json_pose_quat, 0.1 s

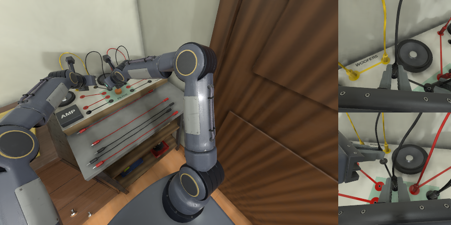R 680 -151 87, 73 24 -64, 31 -95 0, 11. L 752 -85 87, 65 -41 -64, -53 -85 0, 11. Base. Camera 34 -48 545, 50 -39 -77, -62 -79 0
{"right": {"position": [0.680, -0.151, 0.087], "rotation": [0.069, -0.893, -0.142, -0.421], "gripper": 0.011}, "left": {"position": [0.752, -0.085, 0.087], "rotation": [0.118, 0.871, -0.249, 0.406], "gripper": 0.011}, "base": [0.000, 0.000, 0.000]}

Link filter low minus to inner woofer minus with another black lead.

{"right": {"position": [0.680, -0.151, 0.088], "rotation": [0.069, -0.893, -0.143, -0.421], "gripper": 0.000}, "left": {"position": [0.751, -0.086, 0.087], "gripper": 0.000}}
